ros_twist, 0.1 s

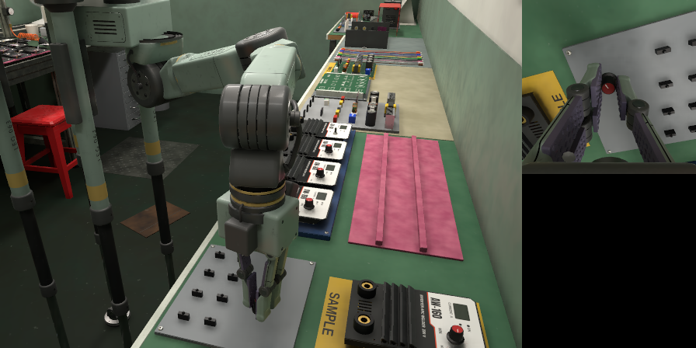R 618 -511 868, 1 0 -100, -96 27 -1, 15. Base. Camera 735 -927 1264, -24 86 -45, 96 26 0

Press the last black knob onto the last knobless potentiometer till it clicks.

twist: {linear: {x: 0.002, y: 0.192, z: 0.045}, angular: {x: 0.00, y: 0.00, z: 0.00}}
gripper: {position: 0.008}
cmd_vel: {linear: {x: 0.000, y: 0.000}, angular: {z: 0.00}}
